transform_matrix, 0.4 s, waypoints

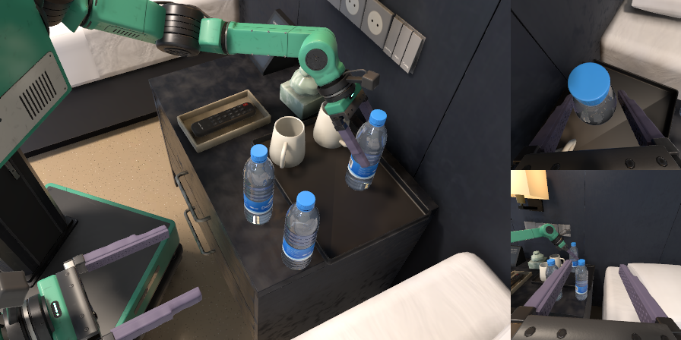R 472 -157 329, 64 76 -10, 76 -65 -3, 80. L 676 290 128, 63 -16 -76, -25 -97 0, 73. Camera 633 -335 789, -20 59 -79, 95 32 0
right matrix: 0.084 0.761 0.644 0.472 0.056 -0.649 0.759 -0.157 0.995 -0.028 -0.097 0.329; gripper: 0.080
left matrix: 0.734 -0.250 0.631 0.676 -0.189 -0.968 -0.164 0.290 0.652 0.001 -0.758 0.128; gripper: 0.073

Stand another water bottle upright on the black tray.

right matrix: 0.083 0.761 0.644 0.473 0.056 -0.649 0.759 -0.157 0.995 -0.027 -0.097 0.329
left matrix: 0.734 -0.250 0.631 0.667 -0.187 -0.968 -0.165 0.292 0.653 0.003 -0.758 0.138; gripper: 0.080
